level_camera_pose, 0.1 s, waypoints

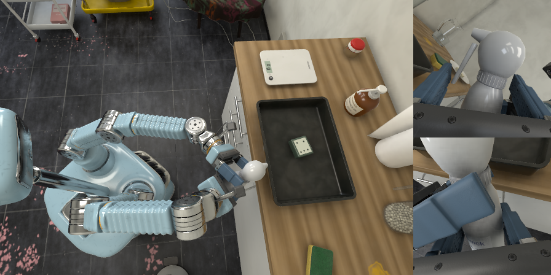R 115 659 80, 56 72 41, 54 6 -84, 56. L 150 616 90, 65 -25 -72, -64 -69 -34, 91. Camera 1672, 5 95 32, 100 -6 0
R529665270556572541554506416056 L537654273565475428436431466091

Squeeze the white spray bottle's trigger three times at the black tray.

R529665270556572541554506416032 L537654273564475428436431467051
